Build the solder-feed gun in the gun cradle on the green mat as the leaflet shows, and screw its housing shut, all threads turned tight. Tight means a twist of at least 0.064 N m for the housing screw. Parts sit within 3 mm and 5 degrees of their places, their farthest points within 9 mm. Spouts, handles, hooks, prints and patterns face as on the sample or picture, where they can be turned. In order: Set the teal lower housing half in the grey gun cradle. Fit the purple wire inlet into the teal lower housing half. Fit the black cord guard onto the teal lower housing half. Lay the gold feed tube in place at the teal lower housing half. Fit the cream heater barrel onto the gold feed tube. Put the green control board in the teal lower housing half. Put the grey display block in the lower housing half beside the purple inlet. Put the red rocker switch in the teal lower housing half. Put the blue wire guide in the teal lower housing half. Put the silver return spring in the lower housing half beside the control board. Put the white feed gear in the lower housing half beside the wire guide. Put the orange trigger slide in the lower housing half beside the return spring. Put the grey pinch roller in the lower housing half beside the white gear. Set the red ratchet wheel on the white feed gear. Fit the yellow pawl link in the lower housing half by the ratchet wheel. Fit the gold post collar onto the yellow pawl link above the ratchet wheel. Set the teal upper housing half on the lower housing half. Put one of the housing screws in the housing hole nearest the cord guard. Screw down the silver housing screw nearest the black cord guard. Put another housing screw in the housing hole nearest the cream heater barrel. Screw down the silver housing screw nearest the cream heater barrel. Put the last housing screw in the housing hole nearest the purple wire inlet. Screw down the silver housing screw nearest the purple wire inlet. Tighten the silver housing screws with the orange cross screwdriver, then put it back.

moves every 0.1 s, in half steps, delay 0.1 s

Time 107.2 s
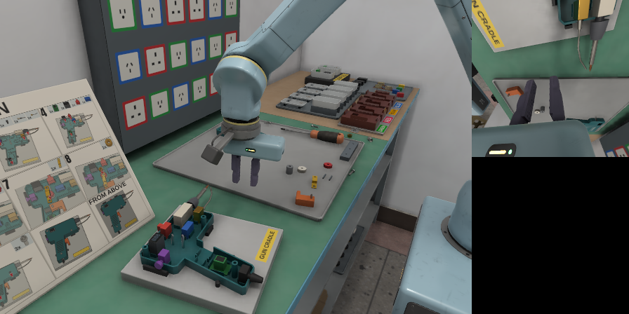C527 R505583390499600500404499527023e562476376

R588500583501492498500
R590500584500492500500
R588500583500492500500
R590500584501492498500
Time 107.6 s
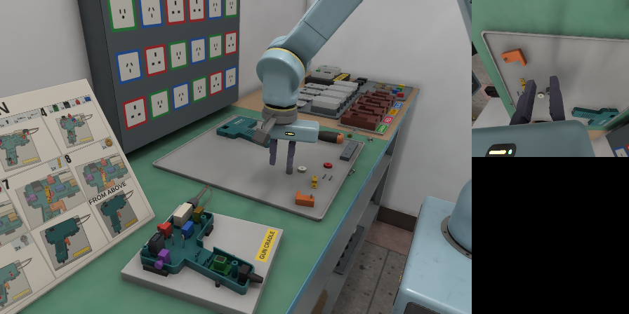C527 R524583408499600500402499521023e573471385

R588500583501492498500
R590500584500492500500
R588500581500492500500
R590500584501492498500
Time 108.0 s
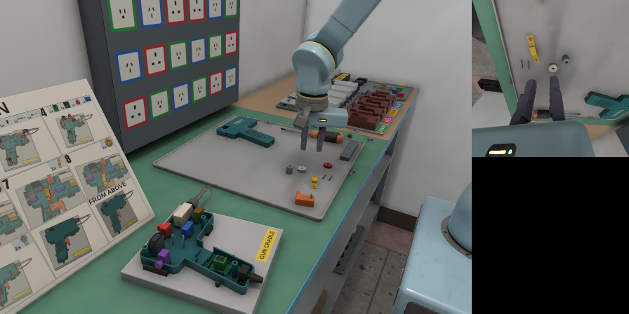C527 R541583424499600500401499516023e582469393

R588500583501492498500e543498540
R588500583500492500500e543500542
R590500584500492500500e539502541
R588500583500492500500
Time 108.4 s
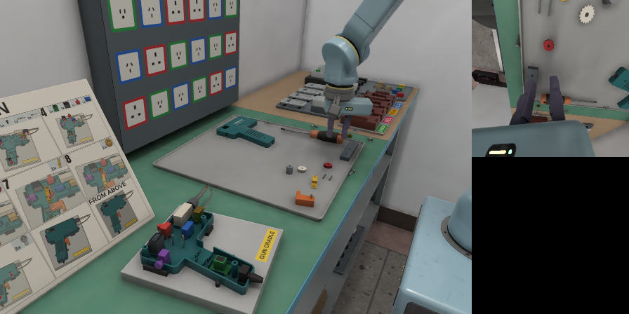C527 R560583442499600500400499510023e591469401

R589502586500492500500
R590502584502492499500
R588502583502492499500
R586510581500494500500
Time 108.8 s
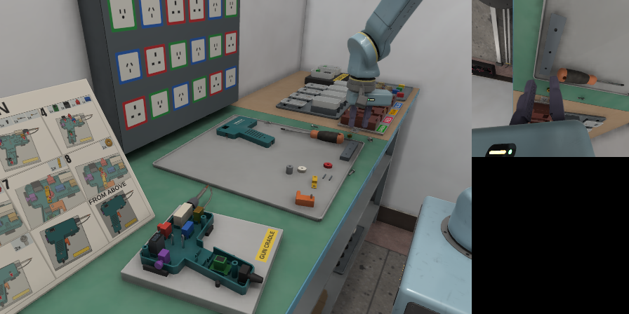C527 R579583461500600500400500503023e599471411

R577534570500496500500
R560558555
R534560534500498500500
R516546517
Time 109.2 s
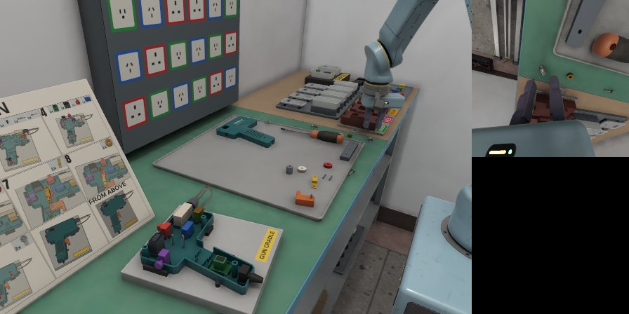C527 R593594474499600500400499501023e603478425

R505524505
hold
hold
hold
R500508500
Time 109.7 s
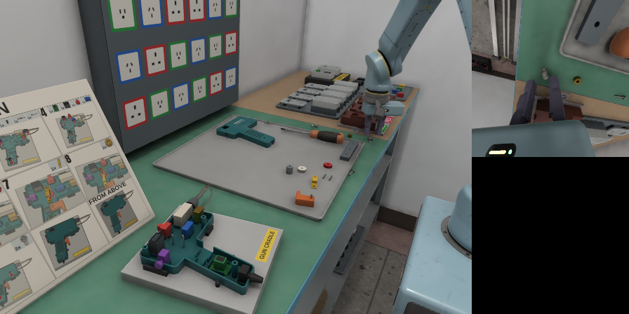C527 R593596474500600500400500501023e603480427

R502516501502500499500
R504518501
R504516501
R502510501
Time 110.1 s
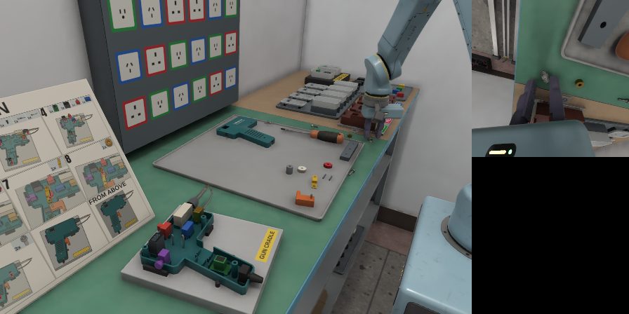C527 R594600474500600501400500501023e602481429

hold
hold
R500500500500500500485
hold
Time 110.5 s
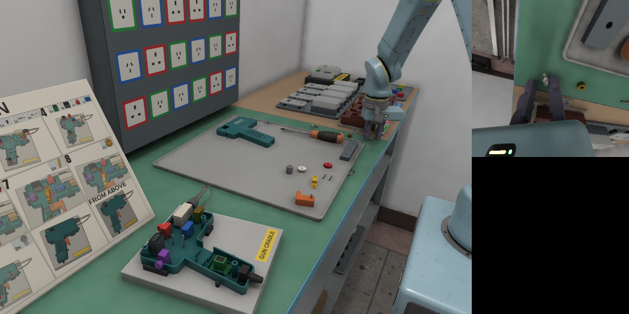C527 R594600474500600501400500501023e602481430

hold
hold
hold
R500500500500500500497
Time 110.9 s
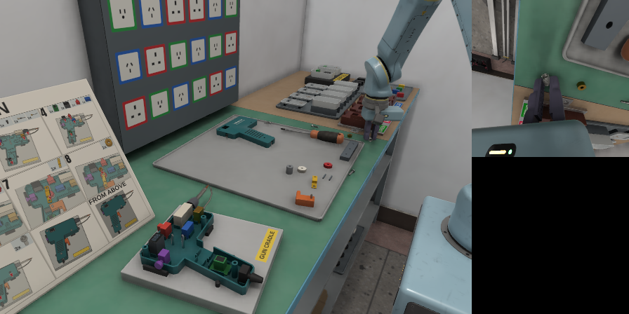C527 R594600474500600501400500501010e602481430

hold
hold
R500480500
R499456498
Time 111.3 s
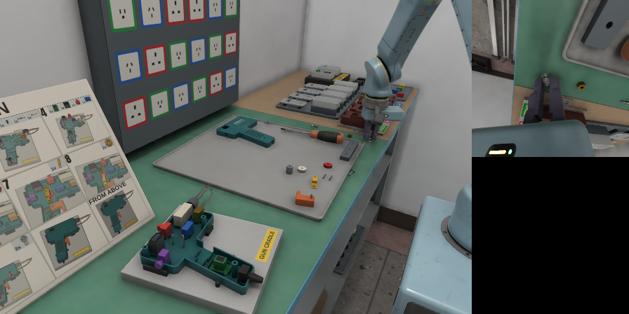C527 R594599474500600501400500501010e603481429

R489426487500502500500
R475414471
R449432443500504500500
R428464419500506500500
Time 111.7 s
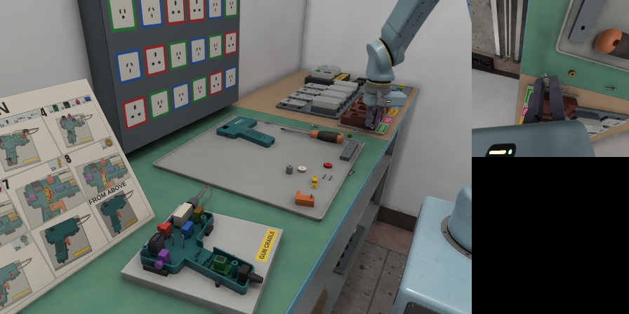C527 R590584470500600501400500502010e602472414

R417488408498506499500
R417498406498508499500
R415502405500508500500
R415502405500508500500
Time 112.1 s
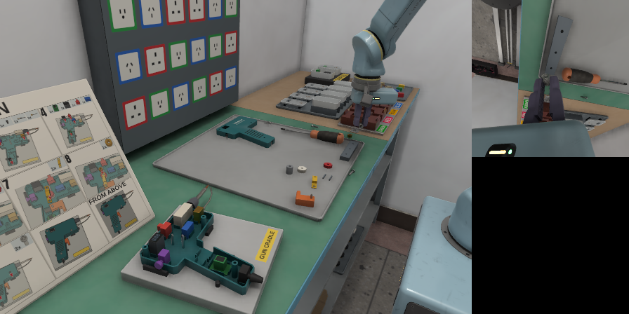C527 R573582450501600501400500508010e595468402

R417500406499508502500
R417500406499508502500
R417500406498508499500e474498464
R415500405498508499500e471500468
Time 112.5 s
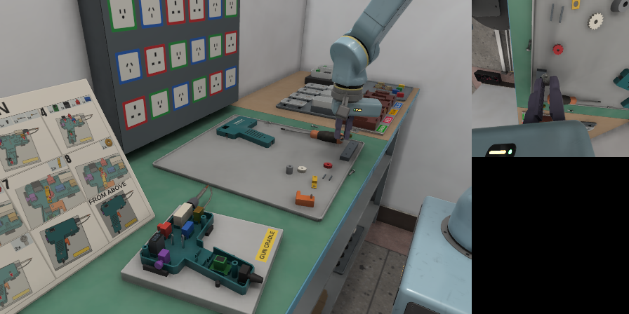C527 R555582429500600501401500514010e589466392

R414500403500508500500e467502467
R417500406500508500500e464504466
R417502408499508502500
R415500405499508502500
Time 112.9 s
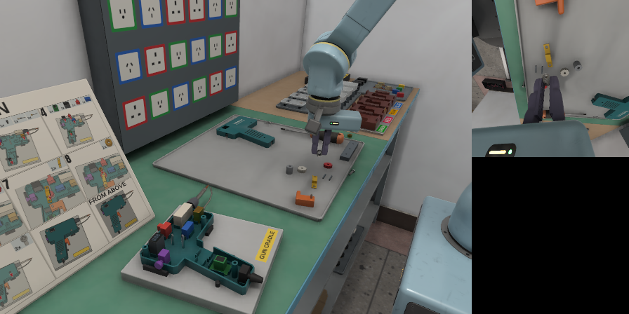C527 R535582405500600501402500520010e581467385

R416500403500508500500
R415500405498508499500
R417502408498508501500
R415500405499508502500
